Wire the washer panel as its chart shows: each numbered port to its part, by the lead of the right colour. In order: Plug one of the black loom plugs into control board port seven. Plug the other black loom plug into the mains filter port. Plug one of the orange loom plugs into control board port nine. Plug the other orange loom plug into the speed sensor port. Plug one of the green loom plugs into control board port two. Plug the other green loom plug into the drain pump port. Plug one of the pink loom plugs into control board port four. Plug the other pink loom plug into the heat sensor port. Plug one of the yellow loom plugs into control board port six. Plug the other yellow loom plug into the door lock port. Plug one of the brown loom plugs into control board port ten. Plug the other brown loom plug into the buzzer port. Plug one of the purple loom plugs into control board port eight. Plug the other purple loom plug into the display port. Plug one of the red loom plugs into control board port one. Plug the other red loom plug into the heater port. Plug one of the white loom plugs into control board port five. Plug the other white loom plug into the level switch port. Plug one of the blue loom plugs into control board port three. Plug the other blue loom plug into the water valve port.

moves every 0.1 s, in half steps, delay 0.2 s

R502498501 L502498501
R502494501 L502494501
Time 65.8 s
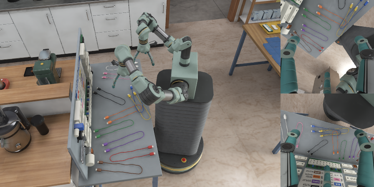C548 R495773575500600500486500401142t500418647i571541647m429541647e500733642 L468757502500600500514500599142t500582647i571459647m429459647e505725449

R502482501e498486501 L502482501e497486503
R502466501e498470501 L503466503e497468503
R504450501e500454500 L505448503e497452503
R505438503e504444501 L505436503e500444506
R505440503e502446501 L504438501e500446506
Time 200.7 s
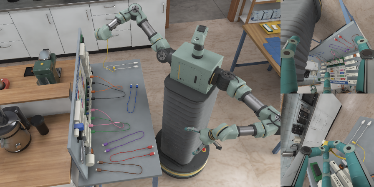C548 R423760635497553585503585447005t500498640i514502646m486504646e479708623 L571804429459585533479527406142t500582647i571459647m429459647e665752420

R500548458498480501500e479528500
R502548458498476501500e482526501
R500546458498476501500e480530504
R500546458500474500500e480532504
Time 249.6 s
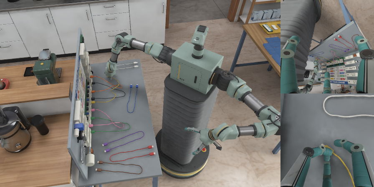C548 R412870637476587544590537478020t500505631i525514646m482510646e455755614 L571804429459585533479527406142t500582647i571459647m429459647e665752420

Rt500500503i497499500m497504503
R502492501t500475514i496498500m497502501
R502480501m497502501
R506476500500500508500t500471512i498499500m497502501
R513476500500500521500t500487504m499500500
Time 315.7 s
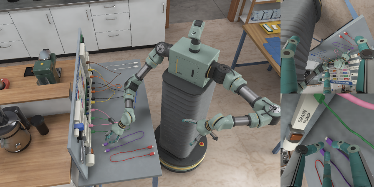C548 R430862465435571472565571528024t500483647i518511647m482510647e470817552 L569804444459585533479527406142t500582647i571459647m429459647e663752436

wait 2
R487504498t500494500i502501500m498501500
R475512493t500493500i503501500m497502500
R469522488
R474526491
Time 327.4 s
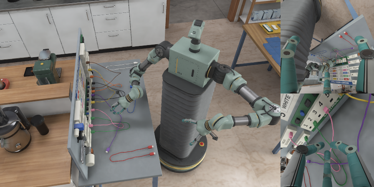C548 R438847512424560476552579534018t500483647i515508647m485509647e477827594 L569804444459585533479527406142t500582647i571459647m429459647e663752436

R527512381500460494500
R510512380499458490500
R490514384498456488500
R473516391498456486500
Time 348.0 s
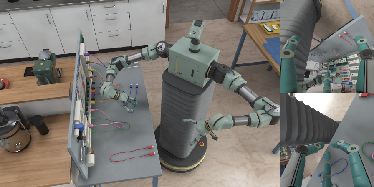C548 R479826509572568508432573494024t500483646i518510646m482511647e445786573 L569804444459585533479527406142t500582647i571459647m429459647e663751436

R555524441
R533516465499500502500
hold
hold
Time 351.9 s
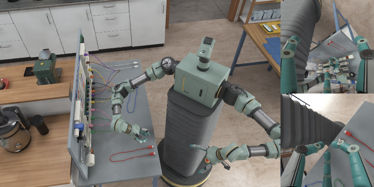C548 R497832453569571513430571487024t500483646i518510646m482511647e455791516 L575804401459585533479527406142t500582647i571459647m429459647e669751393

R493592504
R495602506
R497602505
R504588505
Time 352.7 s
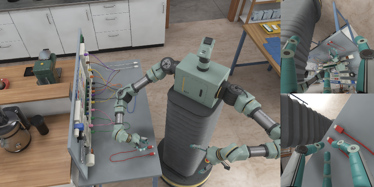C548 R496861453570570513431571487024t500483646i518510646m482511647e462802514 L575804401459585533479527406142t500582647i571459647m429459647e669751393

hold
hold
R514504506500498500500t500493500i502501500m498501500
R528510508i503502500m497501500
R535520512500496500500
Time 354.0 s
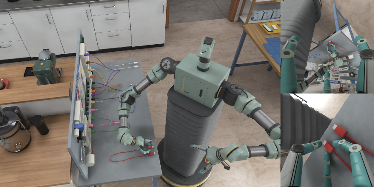C548 R502871455569571514431571486032t500476646i521511646m479510646e465807514 L575804401459585533479527406142t500582647i571459647m429459647e669751393

Ri500502501m500503500
hold
Rt500503500i497501501m504501501
Rt500511500i490496501m510497501
R501502504
R503504503t500506500i495499500m505499500
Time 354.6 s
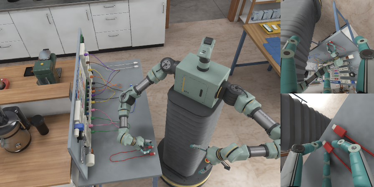C548 R502871455569571514431571485025t500479646i518509646m482509647e465807514 L575804401459585533479527406142t500582647i571459647m429459647e669751393

R503504503t500504497i491497495m509497495
Rt500511493i480491487m520491487
Rt500519487i471486478m529486478
Rt500518488i469486476m531486476
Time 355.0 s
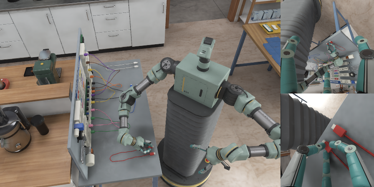C548 R502872455569571514431571486011t500489644i514504646m485504646e466808514 L575804401459585533479527406142t500582647i571459647m429459647e669751393

Rt500513491i469488476m532488476
R499498502500500500500t500511493
Ri469489476
Rm532489476
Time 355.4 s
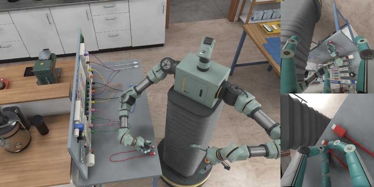C548 R502872455569571514431571486006t500495640i514502645m486502644e466808514 L575804401459585533479527406142t500582647i571459647m429459647e669751393

R499494502t500510494i468489476
R494468508502500493500
R488440514502502487500
R476422526502510480500i468489475m533489475
R468424539504520478500
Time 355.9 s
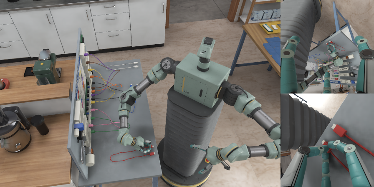C548 R502869455571569515432572486006t500496640i514502645m486502644e464806515 L575804401459585533479527406142t500582647i571459647m429459647e669751393

R465440542504532478500t500509495i468490475
R468456541503540482500
R471468536500544485500i467490475m533490475
R473474535499544490500
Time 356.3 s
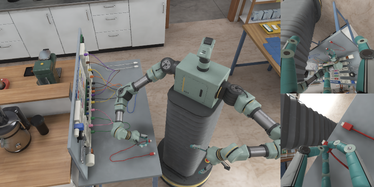C548 R496857461580559506441580496006t500496640i514502644m486502644e460803527 L575804401459585533479527406142t500582647i571459647m429459647e669751393

R472478533499544490500t500508495
R473480535499544490500e511506593
R471480536497546490500
R471482536496546493500m534490474
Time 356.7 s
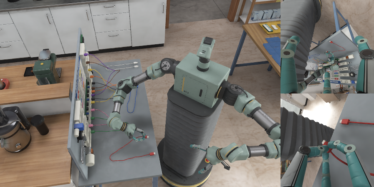C548 R491852466582554483447584512005t500496640i513502644m486502644e460804545 L575804401459585533479527406142t500582647i571459647m429459647e669751393

R469482536496546495500i467490474
R467484537496544495500
R465484538496544495500t500507496i466491474
R465486536496544495500
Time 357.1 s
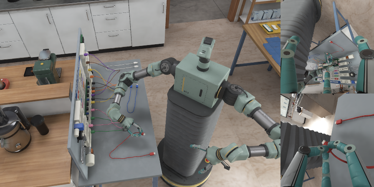C548 R486849472576550459456587524005t500496640i514502644m486503644e463802563 L575804401459585533479527406142t500582647i571459647m429459647e669751393

R465486536497546497500m534490473
R463486536497546497500m535490473
R463486536499546498500t500506496i466490473
R460488535499546498500
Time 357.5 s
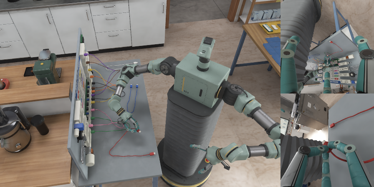C548 R478847477563547438466588533005t500496640i513503644m486503644e467796578 L575804401459585533479527406142t500582647i571459647m429459647e669751393

R460490533499546498500t500506497
R457490532498546499500
R457490530498546501500i465491473m535490472
R456490528501546502500t500505497
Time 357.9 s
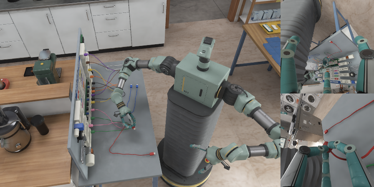C548 R470845483543546423478589541005t500496640i513502644m486502644e471790589 L575804401459585533479527406142t500582647i571459647m429459647e669751393

R456492526502546501500
R453492525502546499500i465490472
R453492523502546499500t500505498m536490472
R452492521502544501500
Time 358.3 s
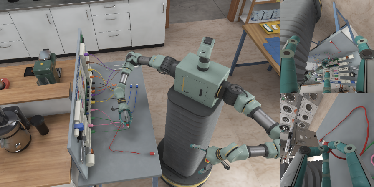C548 R461844487520547414490588546005t500496640i513503644m486502644e475785597 L575804401459585533479527406142t500582647i571459647m429459647e669751393

R449494519502544501500t500504498m536490471
R449494519502546501500
R449494518502546501500
R450494515504546501500i464491471
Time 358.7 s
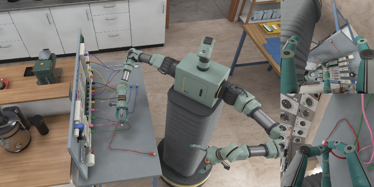C548 R451843491495548413504588548006t500495640i513503644m486502644e476780600 L575804401459585533479527406142t500582647i571459647m429459647e669751393

R449496511504546499500t500504498
R448496509504546499500m536491471
R448496507504546499500i465491472
R447496510506546498500
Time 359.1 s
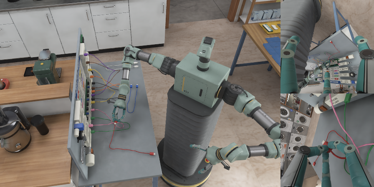C548 R441843493471550419518586547006t500495640i513503644m486502644e468770596 L575804401459585533479527406142t500582647i571459647m429459647e669751393

R447496510506546498500t500503499m536491472
R448498509506546498500i464491472
R452498506504546499500i464491471
R453500504503546497500
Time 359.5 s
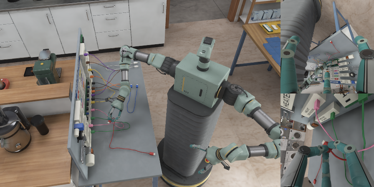C548 R431843494450553431532585542006t500495640i513503644m486502644e465770591 L575804401459585533479527406142t500582647i571459647m429459647e669751393

R454500501503546497500t500503499i464492472
R456502501503546497500
R458502498503546497500t500502499
R458502500503546497500
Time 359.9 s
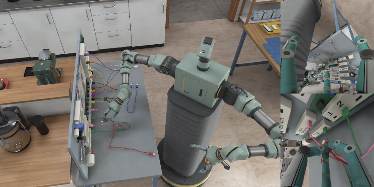C548 R421843495434555449544583533006t500495640i513503644m486502644e467783588 L575804401459585533479527406142t500582647i571459647m429459647e669751393

R460504499503544495500
R460506499501544496500t500502500
R454510499501546496500m536492472
R452516500503542495500m537492471
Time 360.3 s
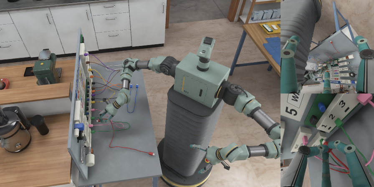C548 R413845496424558470554581521006t500495640i513503644m486502644e468797580 L575804401459585533479527406142t500582647i571459647m429459647e669751393

R468530505502530493500
R488540510502514493500
R503532511t500514491i468486476m533486476
Rt500515490
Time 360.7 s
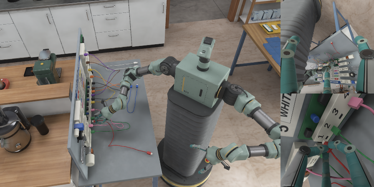C548 R406849496422561489561579508006t500495641i513503644m486503644e470807571 L575804401459585533479527406142t500582647i571459647m429459647e669751393

hold
R501498502i467487475m533487475
Rt500513491
Rm533487474
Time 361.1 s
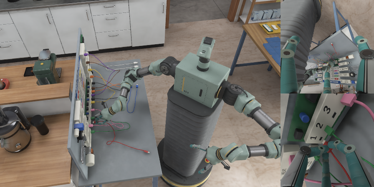C548 R406852497422562489562578508005t500496640i514502645m486502645e470807571 L575804401459585533479527406142t500582647i571459647m429459647e669751393

hold
hold
R496496501500498500500
R490494501500496500500
R485494498
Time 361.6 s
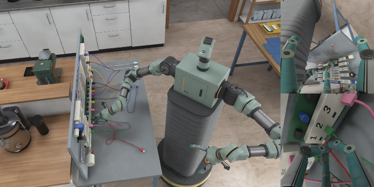C548 R406852497422562489562578508005t500497640i514502645m486502645e470807571 L575804401459585533479527406142t500582647i571459647m429459647e669751393

R485496498
R485496498
R485498500
R487496500
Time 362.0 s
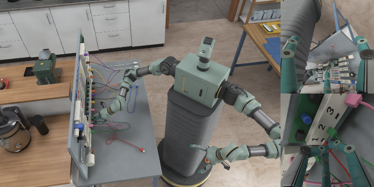C548 R403852497423562488561578509005t500497640i514502645m486502645e469806571 L575804401459585533479527406142t500582647i571459647m429459647e669751393

R487496500
hold
hold
hold
